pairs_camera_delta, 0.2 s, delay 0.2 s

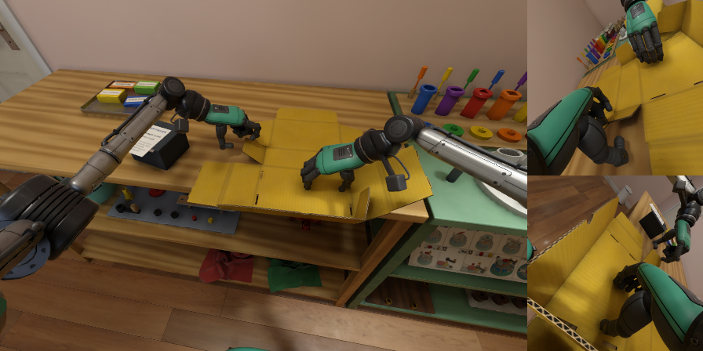R 152 28 593, 2 56 83, -99 -11 10, 65, tips 14 6 124, 20 88 125, 4 85 125, -12 87 121, -27 88 109. L -57 -86 668, 27 62 74, -94 32 9, 30, tips 16 -16 107, 16 -78 107, 6 -44 74, -10 -40 66, -21 -39 60. Base. Head 10 43. Camera 1336, -1 -67 -74

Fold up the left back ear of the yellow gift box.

R: position x=+4 y=+11 z=+12 rotation rx=-0.6 ry=-0.1 rz=+0.0 grip=-15 thumb thumb_x=+1 thumb_y=+5 thumb_z=+0 index index_x=+0 index_y=-4 index_z=+1 middle middle_x=+0 middle_y=+0 middle_z=+0 ring ring_x=+0 ring_y=+0 ring_z=+0 little little_x=+0 little_y=+0 little_z=+0 | L: position x=+16 y=+23 z=+25 rotation rx=+1.0 ry=+4.8 rz=-4.6 grip=-1 thumb thumb_x=+0 thumb_y=+0 thumb_z=+0 middle middle_x=+0 middle_y=+0 middle_z=+0 ring ring_x=+0 ring_y=+0 ring_z=+1 little little_x=+0 little_y=+0 little_z=+1 | base forward=+0 left=+0 turn_left=+0.0 | head pan=+0.0 tilt=-0.1
